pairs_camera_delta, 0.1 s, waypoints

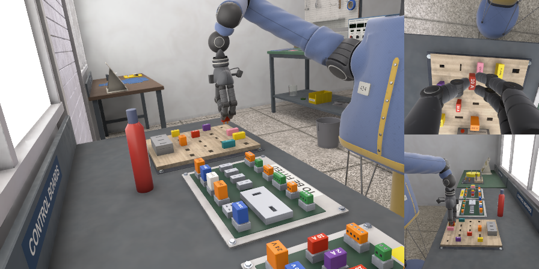R 87 -81 1194, 10 95 30, 31 26 -92, 8, tips 0 -14 176, 15 17 177, -15 17 178. Base. Camera 1330, -11 -95 -30

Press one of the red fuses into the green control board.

position x=-10 y=+33 z=-99 rotation rx=+0.0 ry=-0.3 rz=+0.0 grip=-8 thumb thumb_x=+0 thumb_y=+24 thumb_z=-13 index index_x=+0 index_y=-21 index_z=-9 middle middle_x=+0 middle_y=-21 middle_z=-9 | base forward=+0 left=+1 turn_left=+0.0
